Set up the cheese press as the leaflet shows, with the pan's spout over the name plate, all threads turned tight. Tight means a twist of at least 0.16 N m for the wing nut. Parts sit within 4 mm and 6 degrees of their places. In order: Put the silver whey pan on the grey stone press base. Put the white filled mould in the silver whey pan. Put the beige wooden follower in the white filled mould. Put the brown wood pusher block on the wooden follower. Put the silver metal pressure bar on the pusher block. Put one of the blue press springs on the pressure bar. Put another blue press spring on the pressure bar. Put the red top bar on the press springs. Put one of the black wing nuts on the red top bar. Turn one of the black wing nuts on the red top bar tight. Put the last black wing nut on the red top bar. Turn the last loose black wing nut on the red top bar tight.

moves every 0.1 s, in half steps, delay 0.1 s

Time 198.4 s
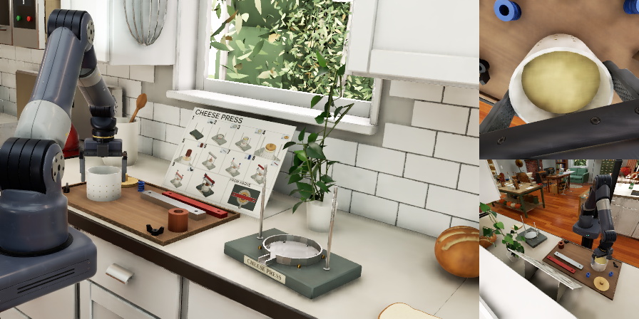C514 R401622638500600500598500519110e398507574

hold
hold
hold
R500498496500502500460
R500498496500502500460
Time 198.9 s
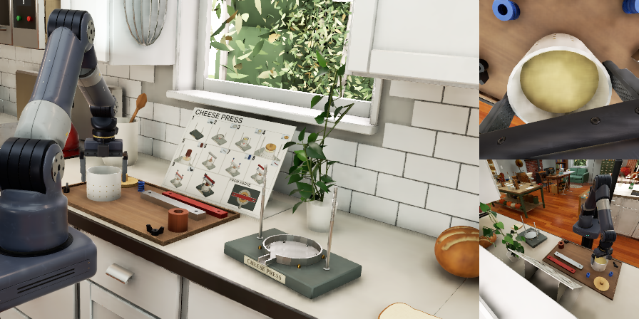C514 R401622638500600500598500518107e398507574

R500500498500500500460
R502500498502500500490
R502500498502500500490
R502500498500500500490
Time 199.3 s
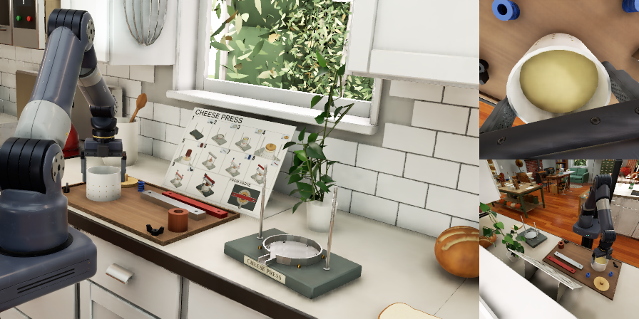C514 R401622638500600500598500518104e398507574

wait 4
R502480496500502500500
R506458492500504500500
R519434481502506500500
R535422465500508500500
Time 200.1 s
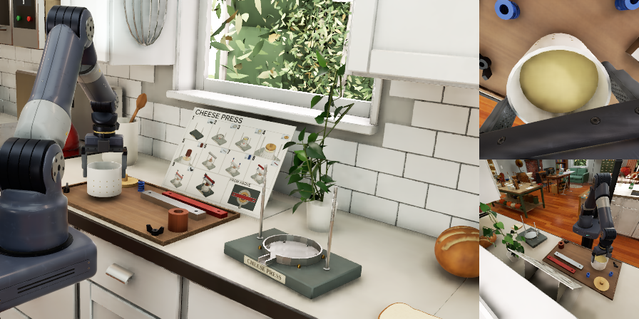C514 R403614636500600500599500516104e399503569

R554432448500510500500
R564454436500510500500
R572470430500510500500
R574480430500510500500
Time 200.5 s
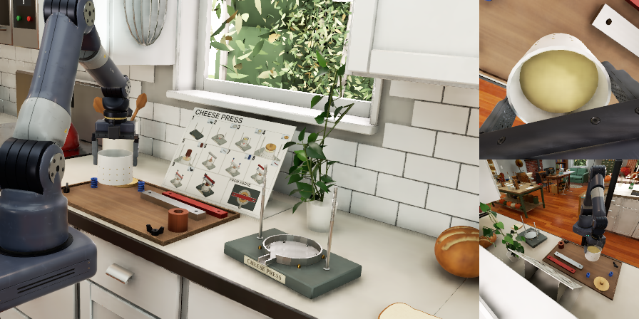C514 R419603622500600500600500507104e403495556

R576488428500510500500
R574494426500510500500
R574496426500510500500
R576496426500510498500
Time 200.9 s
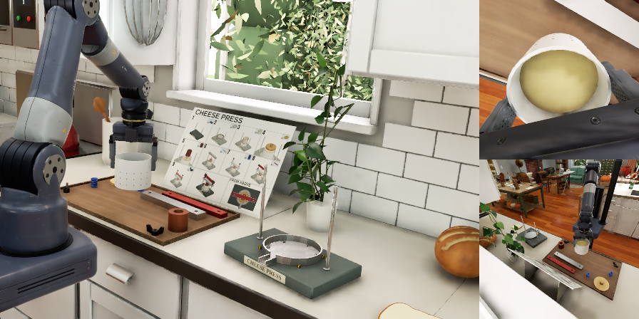C514 R435602606499600501600501499104e408492546

R576498426498510498500
R576498426498510500500
R576496428500510500500
R574498428500510500500
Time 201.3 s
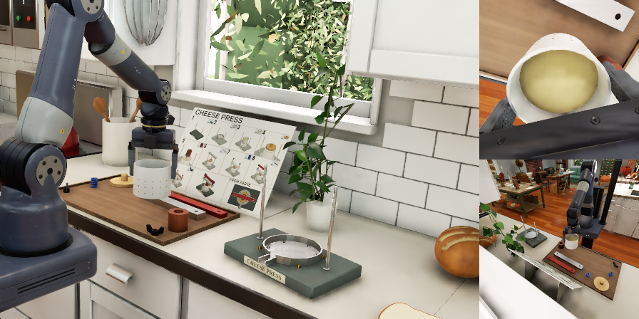C514 R449603592499600500600501492104e412490539

R576498428500510498500
R576498428500510498500
R576498426498510500500
R576498426498510500500
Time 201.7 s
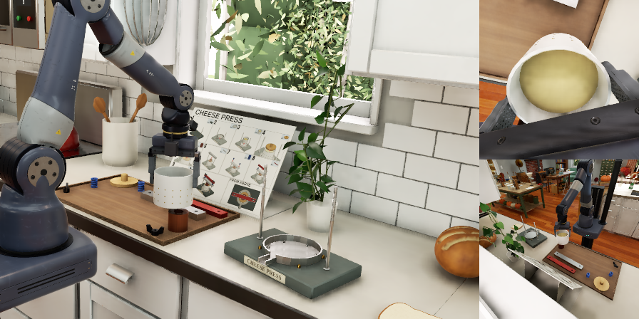C514 R466603577499600500599501485104e417490534

R576498428500510498500
R576496428500510498500
R576496428500510500500
R574498428500510500500
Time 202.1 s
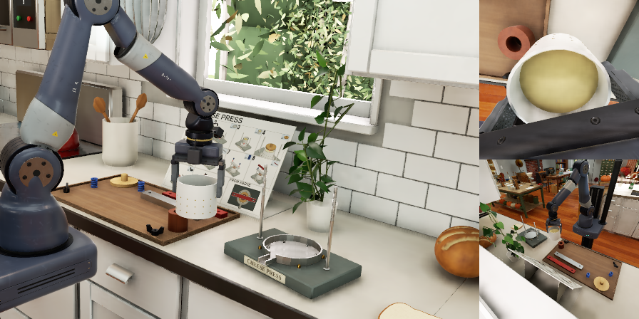C514 R484603559499600501597501476104e424491530

R576498428498510500500
R576498428498510500500
R576498430500510498500
R576498432500510498500
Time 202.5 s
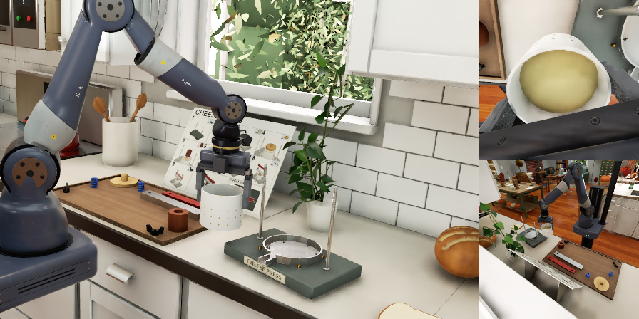C514 R501603543500600501595500469104e433495526

R578498434500510500500
R582498436500510500500
R586496445498510498500
R591496457498510498500
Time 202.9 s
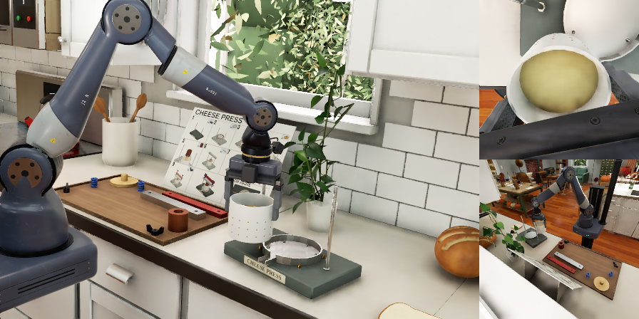C514 R520603530500600500592500461104e446501521

R588498493500510498500
R583502523500510498500
R563512538500508500500
R541520535500506500500
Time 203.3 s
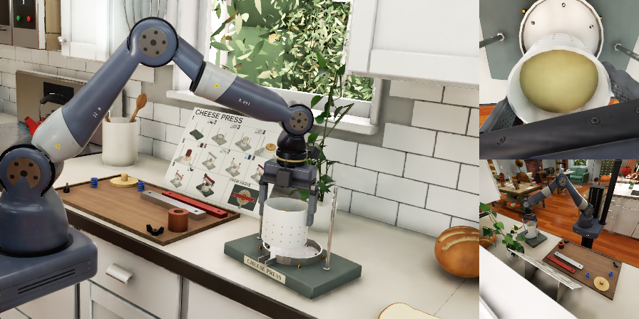C514 R535605534499600500590501456104e459512523

R519514521500504498500
hold
hold
hold
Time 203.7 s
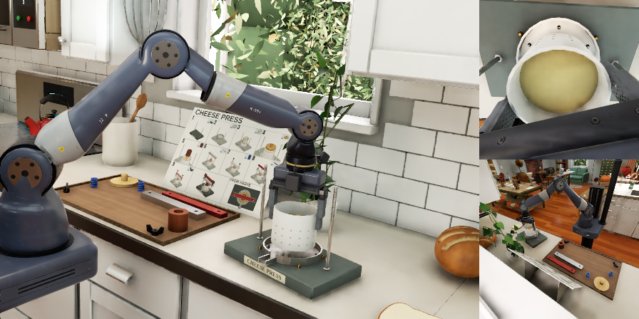C514 R538608536500600500589500454104e461514524

hold
hold
R496494500
R494494502
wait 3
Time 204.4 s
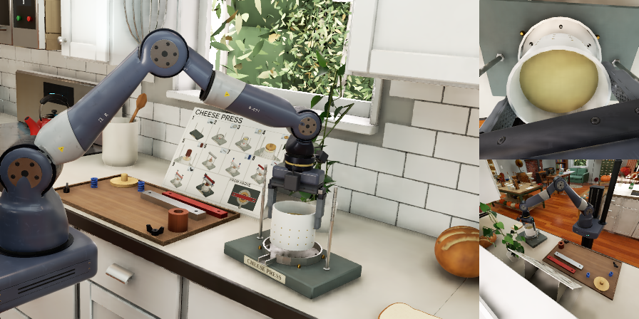C514 R537607536500600500589500454104e461514524

R498498500
R498502500
R498506500
R498506500
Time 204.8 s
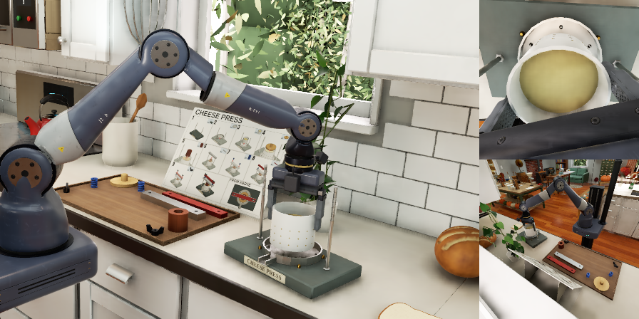C514 R537609537500600500589500454104e461515525

R498506500
R498506500
R496506500
R496506500
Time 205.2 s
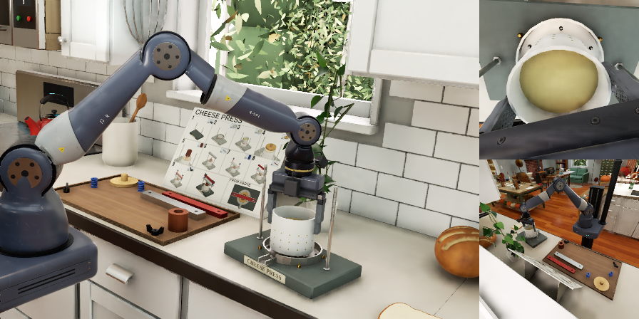C514 R537612537500600500589500454104e462515525

R498506500
R498508498
R498508498
R498506500
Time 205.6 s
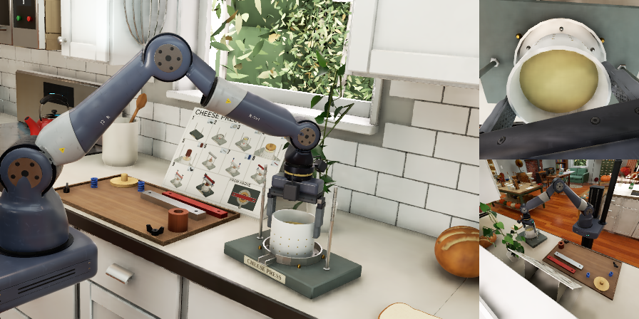C514 R537614537500600500589500454104e463516525

R498496500
hold
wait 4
R498494500500500500510
R498498500
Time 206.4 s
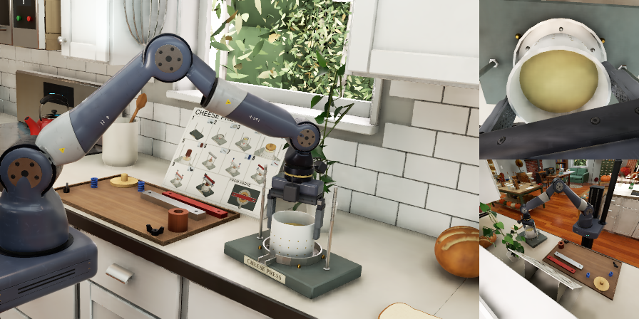C514 R537614537500600500589500454105e463516525

hold
hold
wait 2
R498476500
R494452496
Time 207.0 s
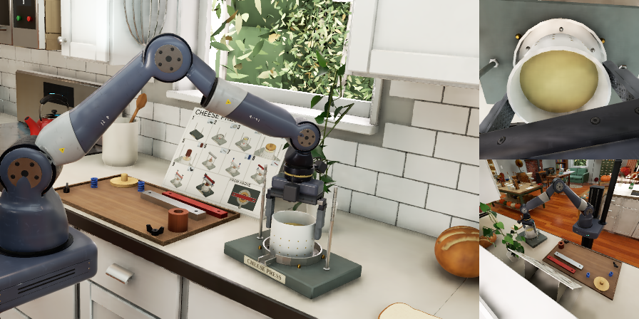C514 R537613537500600500589500454110e462516525

R482434485
R467432471500502500500
R445452450
R428478438500502500500
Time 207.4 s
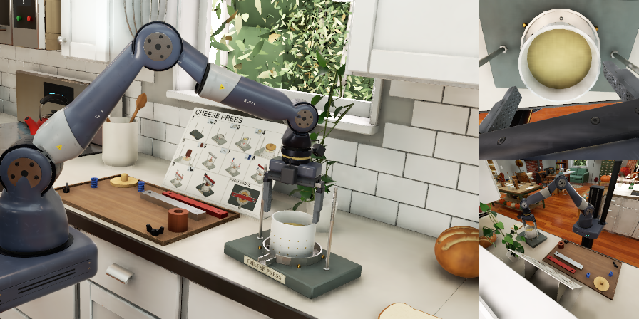C514 R530599530500600500588500453110e453506521

R413494453500504500500
R405502481
R403508521500502502500
R412510551500504502500
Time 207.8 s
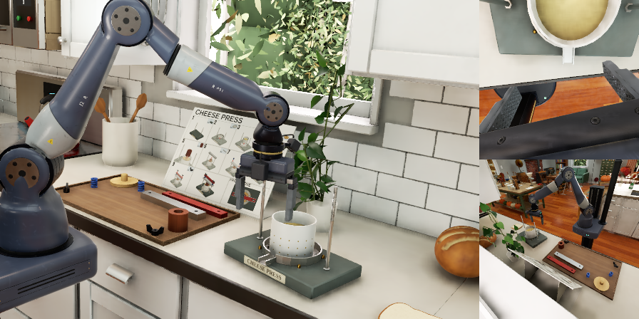C514 R510600526500600501587500451110e439497519

R422510572
R430510580500502500500
R433510586500504500500
R439510586
